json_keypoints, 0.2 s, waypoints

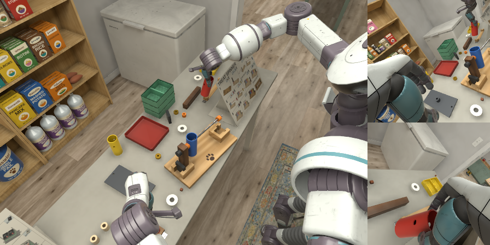R 704 -324 1012, -10 -10 -99, 58 -82 2, 28, tips 23 24 153, 22 89 155, 9 56 78. L 532 435 1152, 15 -15 -98, -77 60 -21, 47, tips 21 -24 153, 33 -91 155, 9 -92 155. Base. Camera 208 632 1907, 38 -53 -76, -85 -53 -6
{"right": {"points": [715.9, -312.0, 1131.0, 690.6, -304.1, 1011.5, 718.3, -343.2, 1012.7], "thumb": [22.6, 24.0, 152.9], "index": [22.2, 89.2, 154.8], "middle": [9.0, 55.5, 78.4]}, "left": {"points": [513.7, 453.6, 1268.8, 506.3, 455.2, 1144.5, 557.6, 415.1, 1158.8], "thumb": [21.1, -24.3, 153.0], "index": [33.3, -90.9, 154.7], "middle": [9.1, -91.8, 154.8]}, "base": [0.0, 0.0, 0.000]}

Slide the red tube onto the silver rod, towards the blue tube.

{"right": {"points": [692.7, -253.8, 1132.1, 671.6, -258.7, 1013.0, 694.5, -281.9, 1014.4], "thumb": [22.6, 38.0, 150.9], "index": [24.0, 76.1, 151.8], "middle": [9.0, 55.5, 78.3]}, "left": {"points": [513.4, 453.8, 1268.5, 506.0, 455.4, 1144.2, 557.5, 415.2, 1158.6], "thumb": [21.0, -24.4, 153.0], "middle": [9.1, -91.7, 154.7]}, "base": [0.0, -0.1, 0.000]}
